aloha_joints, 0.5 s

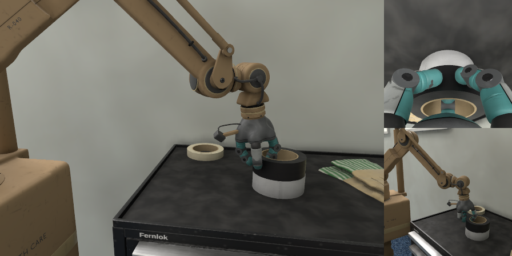R joints -30 50 132 0 81 -60, 602 330 86, 13 8 -99, 0 100 8, 29, tips 0 -20 115, 19 11 118, -28 16 118. Torso joints 291. Camera 567 -417 350, -18 96 -24, 98 18 0
[-0.522, 0.867, 2.310, 0.002, 1.415, -1.043, 0.22, 0.000, -0.020, 0.115, 0.019, 0.011, 0.118, -0.028, 0.016, 0.118, 0.291]

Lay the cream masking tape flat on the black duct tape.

[-0.535, 0.796, 2.237, 0.000, 1.415, -1.030, 0.41, 0.000, -0.036, 0.119, 0.031, 0.018, 0.120, -0.034, 0.020, 0.120, 0.291]
